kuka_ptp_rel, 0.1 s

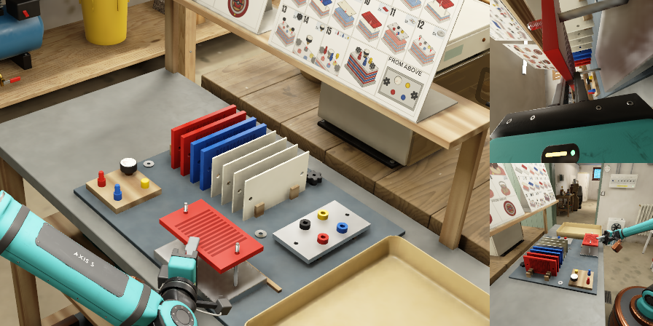R joints 51 -10 136 -88 -88 -37, 499 -188 108, 80 60 1, 1 0 -100, 12. Base. Camera -331 -1087 1146, 60 56 -56, 71 -71 5

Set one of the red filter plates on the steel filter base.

PTP_REL {A1 -0.03, A2 0.35, A3 0.33, A4 0.03, A5 0.00, A6 -0.68}
GRIP(0.0)
